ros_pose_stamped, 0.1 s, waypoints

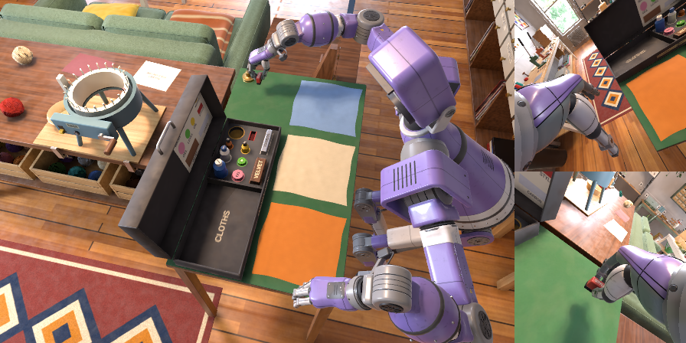R 631 -356 85, 0 0 -100, 100 -1 0, 11, tips 15 35 125, 24 62 125, 6 61 126, -10 42 56. L 325 482 208, 0 0 -100, -100 0 0, 96, tips 15 12 123, 21 -106 124, 4 -106 125, -13 -107 122. Base. Camera 401 717 1096, 13 -53 -84, -98 -18 -4
right_pose: {position: {x: 0.6308, y: -0.3561, z: 0.0850}, orientation: {x: -0.711, y: -0.703, z: 0.002, w: 0.000}}
right_gripper: {position: 0.0113}
right_thumb: {thumb_x: 0.0154, thumb_y: 0.0349, thumb_z: 0.1247}
right_index: {index_x: 0.0235, index_y: 0.0619, index_z: 0.1250}
right_middle: {middle_x: 0.0059, middle_y: 0.0606, middle_z: 0.1257}
right_ring: {ring_x: -0.0099, ring_y: 0.0422, ring_z: 0.0558}
left_pose: {position: {x: 0.3251, y: 0.4823, z: 0.2079}, orientation: {x: -0.707, y: 0.707, z: 0.000, w: 0.000}}
left_gripper: {position: 0.0960}
left_thumb: {thumb_x: 0.0150, thumb_y: 0.0120, thumb_z: 0.1231}
left_index: {index_x: 0.0211, index_y: -0.1057, index_z: 0.1242}
left_middle: {middle_x: 0.0040, middle_y: -0.1062, middle_z: 0.1253}
left_ring: {ring_x: -0.0126, ring_y: -0.1069, ring_z: 0.1215}
base: {forward: 0.0000, left: 0.0000, turn_left: 0.000}

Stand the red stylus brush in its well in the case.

right_pose: {position: {x: 0.6268, y: -0.2773, z: 0.0989}, orientation: {x: -0.708, y: -0.706, z: 0.003, w: 0.001}}
right_gripper: {position: 0.0000}
right_thumb: {thumb_x: 0.0160, thumb_y: 0.0491, thumb_z: 0.1203}
right_index: {index_x: 0.0227, index_y: 0.0560, index_z: 0.1231}
right_middle: {middle_x: 0.0060, middle_y: 0.0535, middle_z: 0.1230}
right_ring: {ring_x: -0.0099, ring_y: 0.0437, ring_z: 0.0553}
left_pose: {position: {x: 0.3251, y: 0.4824, z: 0.2079}, orientation: {x: -0.707, y: 0.707, z: 0.000, w: 0.000}}
base: {forward: 0.0005, left: 0.0008, turn_left: 0.000}
